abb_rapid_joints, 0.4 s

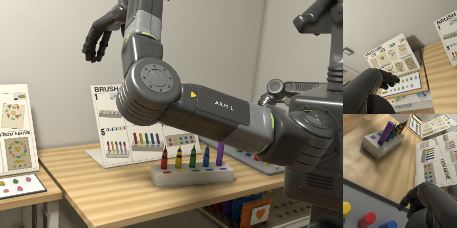R joints 104 88 -106 96 122 -61 -61, 413 -432 82, 0 1 -100, 53 85 1, 21, tips 15 22 124, 16 73 125, 6 43 74, -10 40 66, -22 39 59. L joints 116 49 -61 91 -101 106 -143, 499 280 418, 0 0 -100, -100 0 0, 96, tips 15 12 123, 21 -106 124, 4 -106 125, -13 -107 122, -28 -104 102. Torso joints 237. Base. Camera -176 999 543, 55 -80 -25, -81 -58 8
T_ROB_R: MoveAbsJ [104.4,87.9,-105.8,95.7,121.8,-61.4,-60.6], vmax, fine, tool0;
T_ROB_R: g_MoveTo 21.2;
T_ROB_R: Set_thumb [15.3,21.7,124.2];
T_ROB_R: Set_index [15.5,72.5,125.0];
T_ROB_R: Set_middle [6.1,43.3,73.7];
T_ROB_R: Set_ring [-10.2,40.0,66.2];
T_ROB_R: Set_little [-21.5,39.3,59.1];
T_ROB_L: MoveAbsJ [116.1,48.9,-61.4,90.5,-100.9,106.1,-142.6], vmax, fine, tool0;
T_ROB_L: g_MoveTo 96.0;
T_ROB_L: Set_thumb [15.0,12.0,123.1];
T_ROB_L: Set_index [21.1,-105.7,124.2];
T_ROB_L: Set_middle [4.0,-106.2,125.3];
T_ROB_L: Set_ring [-12.6,-106.9,121.5];
T_ROB_L: Set_little [-28.2,-104.4,102.2];
Set_torso [236.6];
Set_base [0.0,0.0,0.0];

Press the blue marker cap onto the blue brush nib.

T_ROB_R: MoveAbsJ [102.8,87.0,-106.5,92.8,123.5,-61.4,-64.6], vmax, fine, tool0;
T_ROB_R: g_MoveTo 21.4;
T_ROB_R: Set_thumb [15.3,21.6,124.9];
T_ROB_R: Set_middle [5.8,43.5,73.8];
T_ROB_R: Set_ring [-10.3,40.1,65.5];
T_ROB_R: Set_little [-20.9,38.7,58.3];
Set_base [0.1,0.0,0.0];
